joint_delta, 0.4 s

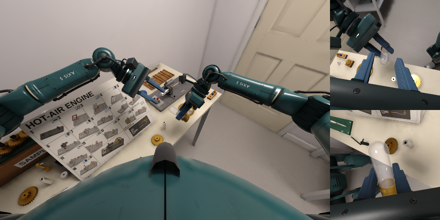R joints 67 35 -79 84 -69 75 147, 442 -61 157, -32 56 -77, 88 -12 -46, 30. L joints 67 40 -68 96 -63 64 -92, 448 25 267, -16 -80 -58, -74 49 -47, 40. Torso joints 490. Base. Head 0 50. Camera 106 0 593, 64 0 -77, 0 -100 0

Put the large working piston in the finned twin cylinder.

R499500500500499499500471 L544589442608510485876488 T501 B500500500 E500500
